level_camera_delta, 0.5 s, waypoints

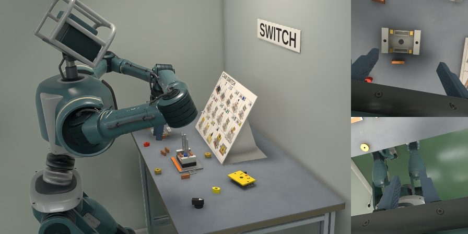R -98 563 1355, -16 99 -5, 25 -1 -97, 33. L -96 692 1855, -1 95 32, 100 0 4, 102. Base. Camera 1586, -2 35 94, 100 7 0

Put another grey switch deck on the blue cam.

L479542529502482500500 B500500500
